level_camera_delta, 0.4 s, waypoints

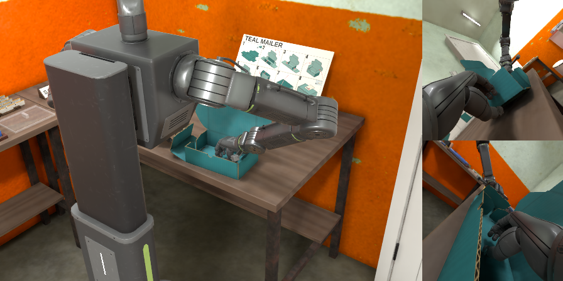R 10 858 1314, -23 94 26, -63 -34 70, 19, tips 13 24 104, 17 56 106, 3 56 106, -11 56 102, -23 58 92. L -159 836 1425, 71 65 -28, -60 76 24, 23, tips 13 -21 105, 18 -58 105, 3 -57 105, -10 -58 102, -23 -60 92. Base. Camera 879, -2 51 86, 100 3 0

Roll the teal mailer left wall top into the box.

R502506499500500500519t500481502i500500499m500500500r500500500l500500500 L535478477496503493501t500500500i500500500m500500500r500500500l500501500 B500500500
